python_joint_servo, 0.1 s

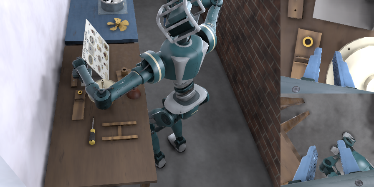R joints 113 60 -105 109 -77 91 -91, 427 -277 230, 1 1 -100, -66 -75 -1, 36. L joints 107 98 -110 108 -85 73 -27, 376 469 141, 24 -17 -96, -58 -81 0, 21. Torso joints 348. Base. Camera -716 919 1371, 49 -41 -76, -62 -79 3
right.servo_j([1.976, 1.049, -1.828, 1.906, -1.348, 1.585, -1.590])
right.gripper.move(0.036)
left.servo_j([1.873, 1.713, -1.911, 1.882, -1.487, 1.278, -0.465])
left.gripper.move(0.021)
torso.move(0.348)
base.move(0.000, 0.000, 0.000)

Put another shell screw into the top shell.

right.servo_j([1.976, 1.048, -1.828, 1.905, -1.349, 1.585, -1.590])
left.servo_j([1.830, 1.618, -1.946, 1.703, -1.438, 1.193, -0.527])
base.move(0.000, 0.000, -0.001)
